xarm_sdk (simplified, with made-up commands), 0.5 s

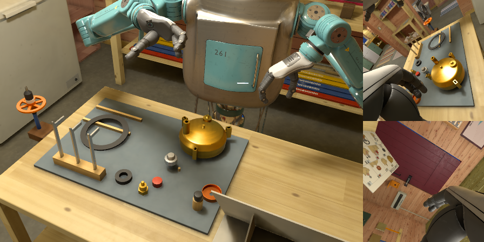R 600 -126 420, 98 5 -17, -1 97 25, 96, tips 15 -12 123, 21 106 124, 4 106 125. L 391 164 226, 0 1 -100, -47 88 1, 60, tips 15 -10 124, 21 -84 126, 4 -84 125. Base. Camera 1243 112 792, -75 -20 -64, -27 96 1
right.set_servo_cartesian([600.2, -126.0, 420.5, 123.4, 72.5, 125.1])
right.set_gripper_position(850)
right.move_thumb(15.1, -12.1, 123.1)
right.move_index(21.2, 105.7, 124.2)
right.move_middle(4.1, 106.3, 125.3)
left.set_servo_cartesian([391.0, 163.7, 225.6, 179.7, 0.1, -151.9])
left.set_gripper_position(528)
left.move_thumb(15.3, -9.8, 124.4)
left.move_index(21.1, -84.4, 125.6)
left.move_middle(4.3, -84.5, 125.1)
base.move(0.0, 0.0, 0.0)

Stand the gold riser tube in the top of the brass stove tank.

right.set_servo_cartesian([523.0, -189.7, 315.9, 161.8, 31.3, 150.6])
right.move_thumb(15.0, -12.0, 123.1)
right.move_index(21.2, 105.6, 124.3)
left.set_servo_cartesian([390.9, 163.7, 225.5, 179.7, 0.1, -151.9])
left.set_gripper_position(530)
left.move_thumb(15.5, -9.7, 124.4)
left.move_index(21.0, -84.7, 125.6)
left.move_middle(4.2, -85.5, 125.3)
base.move(0.0, -0.2, 0.0)
